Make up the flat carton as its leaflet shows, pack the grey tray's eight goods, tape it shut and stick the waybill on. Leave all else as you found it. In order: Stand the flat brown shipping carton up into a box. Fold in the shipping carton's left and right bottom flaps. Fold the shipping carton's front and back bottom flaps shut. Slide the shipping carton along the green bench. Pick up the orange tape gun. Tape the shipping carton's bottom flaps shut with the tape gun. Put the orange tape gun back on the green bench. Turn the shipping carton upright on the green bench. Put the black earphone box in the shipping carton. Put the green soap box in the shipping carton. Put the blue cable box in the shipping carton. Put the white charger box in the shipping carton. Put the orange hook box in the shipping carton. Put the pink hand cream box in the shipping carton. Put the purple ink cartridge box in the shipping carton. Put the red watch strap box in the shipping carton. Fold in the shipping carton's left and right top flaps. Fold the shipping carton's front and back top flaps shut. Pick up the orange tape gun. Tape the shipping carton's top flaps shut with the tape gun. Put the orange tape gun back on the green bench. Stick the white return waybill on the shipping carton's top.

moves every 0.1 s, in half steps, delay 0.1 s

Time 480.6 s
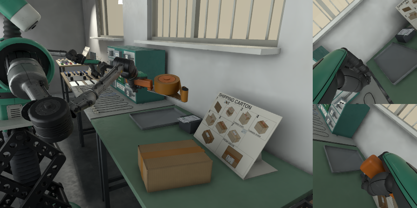C518 R477562487506594534531466589000t513549618i520537576m505534576r492528574l481528573e431553379 L409563599542591508411542483000t515458624i521448626m505451625r488449622l472415609e284523584

hold
R480520530495504502500
R460544560492508507500e529492522
R452554574492508507500e531524541
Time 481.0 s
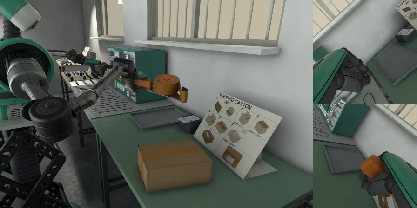C518 R476564490505594533533467589000t513549618i520537576m505534576r492528574l481528573e433551380 L409563598542591508411542484000t515458624i521448626m505451625r488449622l472415609e284523583

R451554576492508507500e526552559
R449554575492508507500e518564568
R450552573492510507500e512566576
R450552573492510507500e507564578
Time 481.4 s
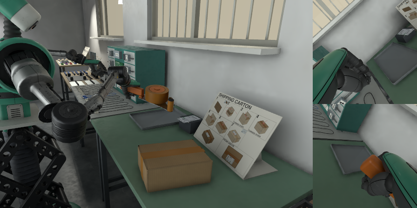C518 R466577505498596528541475588000t513549618i520537576m505534576r492528574l481528573e438560392 L409563599542591508411542484000t515458624i521448626m505451625r488449622l472415609e284523583

R449550575492508507500e503558581
R451552576492508507500
R452552574493508505500
R452552574493510505500
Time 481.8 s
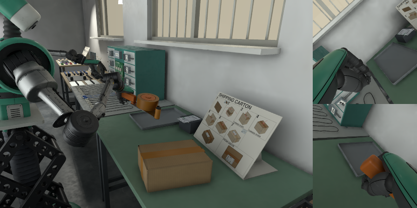C518 R455589521491597524549483586000t513549618i520537576m505534576r492528574l481528573e438573409 L409563599542591508411542483000t515458624i521448626m505451625r488449622l472415609e284523583

R453552573492510507500
R453552573492508507500
R453552572490508506500
R452554574490510506500
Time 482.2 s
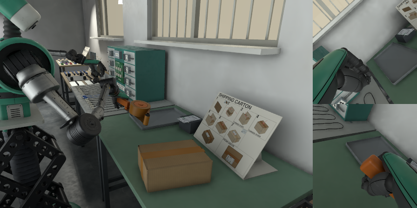C518 R445601537485597520555491583000t513549618i520537576m505534576r492528574l481528573e434582426 L409563599542591508411542484000t515458624i521448626m505451625r488449622l472415609e284523583

R453554573492510507500
R453552573492508507500
R457554570493508505500
R467568555494508503500
